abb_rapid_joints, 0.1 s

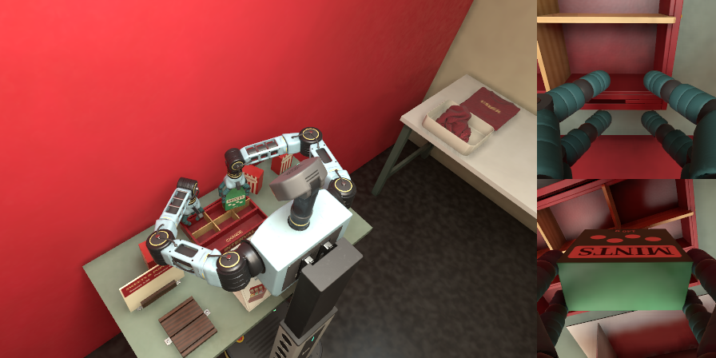R joints 87 28 -95 98 -93 84 -3, 453 -63 182, -1 -1 -100, -28 -96 1, 89, tips 19 -53 131, 19 52 132, -19 51 131, -19 -54 133. L joints 69 28 -87 79 -107 80 142, 517 119 85, 0 0 -100, 1 100 0, 24, tips 19 20 131, 19 -20 131, -19 -20 131, -19 21 131. Torso joints 817. Base. Camera -325 562 1548, 43 -45 -78, -64 -76 9
T_ROB_R: MoveAbsJ [87.1,27.6,-95.5,98.3,-93.5,84.1,-2.6], vmax, fine, tool0;
T_ROB_R: g_MoveTo 88.7;
T_ROB_R: Set_thumb [18.7,-53.3,131.2];
T_ROB_R: Set_index [18.6,51.6,131.6];
T_ROB_R: Set_middle [-18.6,51.4,131.3];
T_ROB_R: Set_ring [-18.6,-54.2,132.5];
T_ROB_L: MoveAbsJ [69.2,27.7,-86.5,79.2,-107.1,80.4,142.0], vmax, fine, tool0;
T_ROB_L: g_MoveTo 24.2;
T_ROB_L: Set_thumb [18.8,20.3,130.7];
T_ROB_L: Set_index [18.6,-20.1,130.8];
T_ROB_L: Set_middle [-18.6,-20.4,131.0];
T_ROB_L: Set_ring [-18.6,20.6,130.7];
Set_torso [816.9];
Set_base [0.0,0.0,0.0];

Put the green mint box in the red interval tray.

T_ROB_R: MoveAbsJ [84.9,20.9,-96.9,96.4,-96.0,81.7,-8.9], vmax, fine, tool0;
T_ROB_R: g_MoveTo 73.7;
T_ROB_R: Set_thumb [18.6,-45.4,133.0];
T_ROB_R: Set_index [18.6,40.3,132.9];
T_ROB_R: Set_middle [-18.6,39.1,132.7];
T_ROB_R: Set_ring [-18.6,-45.9,134.0];
T_ROB_L: MoveAbsJ [69.1,27.7,-86.5,79.2,-107.1,80.4,142.1], vmax, fine, tool0;
T_ROB_L: g_MoveTo 24.4;
T_ROB_L: Set_index [18.6,-20.5,130.7];
T_ROB_L: Set_middle [-18.6,-21.4,130.8];
T_ROB_L: Set_ring [-18.6,21.3,130.6];
Set_base [-0.2,-0.2,0.0];
